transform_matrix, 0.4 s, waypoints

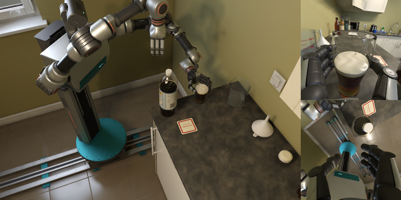R 519 93 425, 0 0 -100, 40 -92 0, 51, tips 0 -35 145, 23 33 147, 0 34 147, -23 33 146. L 738 230 104, 74 -67 0, -67 -74 0, 70, tips 0 47 145, 23 -41 146, 0 -41 147, -23 -38 146. Base. Camera 1011 -816 1250, -34 55 -76, 87 48 -4
right matrix: 0.918 0.396 -0.001 0.519 0.396 -0.918 0.002 0.093 0.000 -0.003 -1.000 0.425; gripper: 0.051; thumb: 0.000 -0.035 0.145; index: 0.023 0.033 0.147; middle: 0.000 0.034 0.147; ring: -0.023 0.033 0.146
left matrix: 0.001 -0.671 0.742 0.738 0.005 -0.742 -0.671 0.230 1.000 0.005 0.002 0.104; gripper: 0.070; thumb: 0.000 0.047 0.145; index: 0.023 -0.041 0.146; middle: 0.000 -0.041 0.147; ring: -0.023 -0.038 0.146
base: 0.000 0.000 0.000

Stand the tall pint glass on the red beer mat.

right matrix: 0.918 0.396 -0.001 0.520 0.396 -0.918 0.002 0.092 0.000 -0.002 -1.000 0.425; middle: 0.000 0.033 0.147; ring: -0.023 0.032 0.146
left matrix: 0.001 -0.671 0.741 0.738 0.005 -0.741 -0.671 0.230 1.000 0.005 0.002 0.108; gripper: 0.056; thumb: 0.000 0.031 0.143; index: 0.023 -0.027 0.145; middle: 0.000 -0.028 0.146; ring: -0.023 -0.029 0.145
